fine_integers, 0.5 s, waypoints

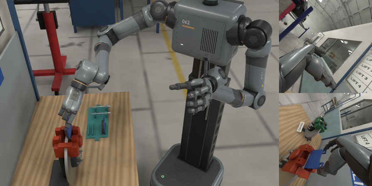R 680 -302 341, 30 -40 -87, 84 53 5, 43, tips 17 6 124, 27 86 125, 6 45 64, -14 43 56. L 559 136 586, 81 -58 3, -55 -79 -27, 96, tips 17 13 122, 29 -106 123, 6 -107 125, -18 -107 121. Camera 1218 428 1121, -66 -45 -60, -56 83 0
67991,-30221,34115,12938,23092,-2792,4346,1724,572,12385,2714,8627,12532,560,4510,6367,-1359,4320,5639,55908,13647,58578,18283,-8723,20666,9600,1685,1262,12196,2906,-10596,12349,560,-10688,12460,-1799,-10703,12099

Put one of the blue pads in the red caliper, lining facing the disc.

67437,-29612,33160,12944,23088,-2791,2852,1828,2168,12288,2616,7151,12441,560,4518,6369,-1351,4329,5642,55862,13696,58597,18281,-8718,20674,9600,1683,1261,12197,2905,-10594,12350,560,-10686,12460,-1800,-10705,12098
